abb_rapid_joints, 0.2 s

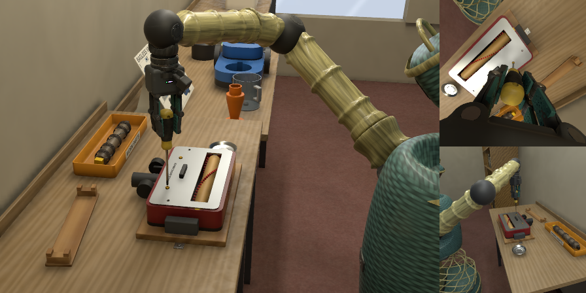R joints 131 36 77 96 124 99 -64, 682 -118 211, 0 1 -100, 84 54 0, 31. Torso joints 403. Camera 432 1051 744, 9 -89 -44, -99 -11 2
MoveAbsJ [130.7,36.5,77.4,95.7,123.5,99.0,-64.3], vmax, fine, tool0;
g_MoveTo 30.9;
Set_torso [403.3];

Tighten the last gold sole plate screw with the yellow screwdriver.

MoveAbsJ [127.6,36.9,81.7,95.5,121.6,101.4,-89.9], vmax, fine, tool0;
g_MoveTo 21.4;
